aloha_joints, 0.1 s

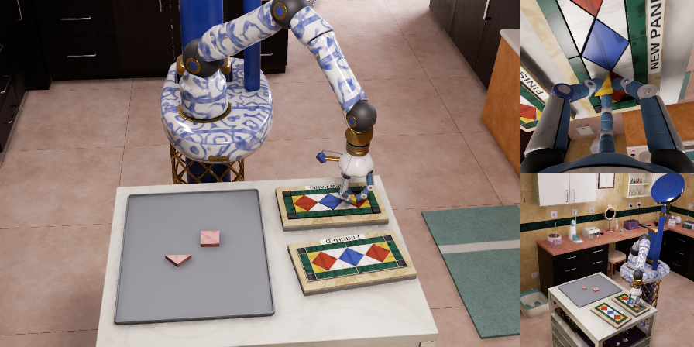R joints -60 47 -18 88 18 48 -102, 413 390 872, 0 0 -100, -73 68 0, 16, tips 0 -17 146, 13 8 146, -14 7 147. Torso joints 548. Base. Camera 1767 33 2001, -79 6 -61, 7 100 1
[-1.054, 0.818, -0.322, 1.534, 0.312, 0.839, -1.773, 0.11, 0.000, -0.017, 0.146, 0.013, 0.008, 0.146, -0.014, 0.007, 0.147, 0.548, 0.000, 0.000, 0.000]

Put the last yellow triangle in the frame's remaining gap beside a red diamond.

[-1.113, 0.831, -0.309, 1.512, 0.308, 0.847, -1.707, 0.01, 0.000, -0.013, 0.145, 0.010, 0.006, 0.145, -0.010, 0.005, 0.145, 0.548, 0.000, 0.000, 0.001]
